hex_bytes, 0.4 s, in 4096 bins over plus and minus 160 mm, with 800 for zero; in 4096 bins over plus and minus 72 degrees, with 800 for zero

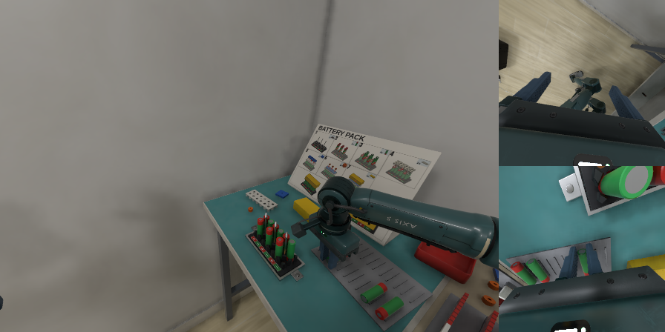R 204 426 343, 11 99 5, -41 0 91, 17. L -428 306 129, 0 100 0, 69 0 72, 110. Base. Head 14 25. Camera 447, 0 42 91, 100 0 0

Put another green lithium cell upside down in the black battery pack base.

7E08056B87FD80B80FEBD800800800800800800000800800800800800
